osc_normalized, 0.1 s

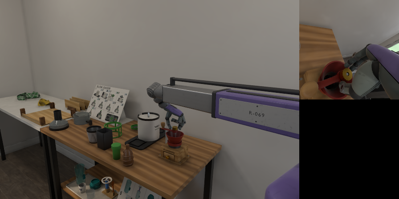R 732 -58 181, -2 3 -100, -56 -83 -1, 34, tips 15 23 122, 24 72 123, 6 72 123, -8 29 72, -18 31 64. Base. Camera -45 641 596, 80 -55 -25, -57 -82 -1

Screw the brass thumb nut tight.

[0.002, 0.002, -0.004, 0.000, 0.001, 0.167, 0.29, 0.000, 0.000, 0.000, 0.000, 0.000, 0.000, 0.000, 0.000, 0.000, 0.000, 0.008, 0.015, -0.001, 0.004, 0.011, 0.000, 0.000, 0.000]
